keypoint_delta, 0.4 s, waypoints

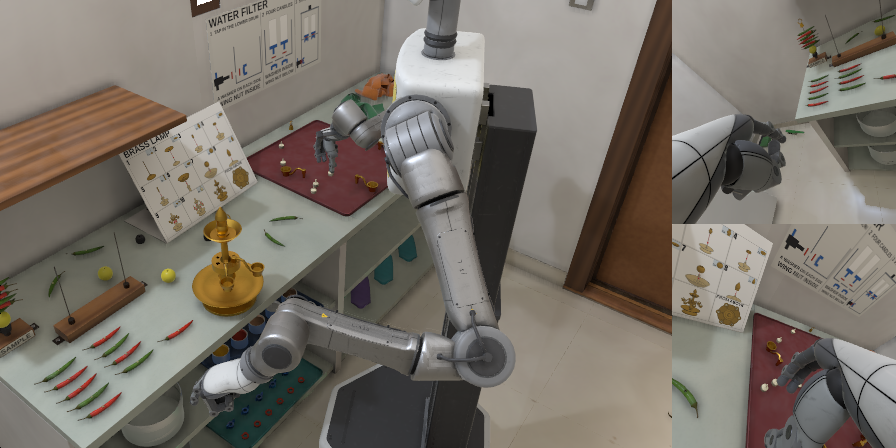R -5 1002 1654, -1 100 -1, -41 1 91, 54, tips 13 16 134, 26 86 135, 7 86 136, -11 44 71. L -177 985 733, 0 100 0, 100 0 -3, 0, tips 27 -85 102, 31 -119 131, 6 -43 70, -11 -41 64. Base. Camera 1189, 1 60 80, 100 -2 0

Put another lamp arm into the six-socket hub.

R581541564468500494533498515t500500500i500500500r500500499 L500500500t500501501i500501500m501500499r500500501 B500500500
